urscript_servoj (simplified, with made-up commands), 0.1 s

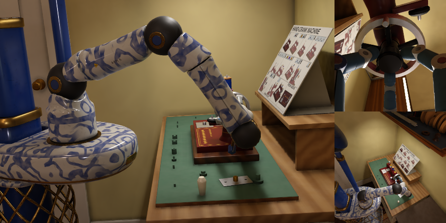R joints 2 64 11 87 68 91 165, 472 280 177, -37 93 0, -67 -27 70, 36, tips 0 -26 146, 22 12 146, -23 12 146. Torso joints 518. Base. Camera 797 -922 482, -41 88 -23, 91 40 -7
servoj([0.0412, 1.1170, 0.1900, 1.5236, 1.1938, 1.5941, 2.8740])
rq_move(191)
set_thumb([0.000, -0.026, 0.146])
set_index([0.022, 0.012, 0.146])
set_middle([-0.023, 0.012, 0.146])
set_torso([0.518])
set_base([0.000, 0.000, 0.0000])

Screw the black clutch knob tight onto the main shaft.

servoj([0.0405, 1.1181, 0.1918, 1.5223, 1.1935, 1.5932, 2.8703])
rq_move(186)
set_thumb([0.000, -0.027, 0.146])
set_index([0.024, 0.013, 0.146])
set_middle([-0.024, 0.013, 0.146])
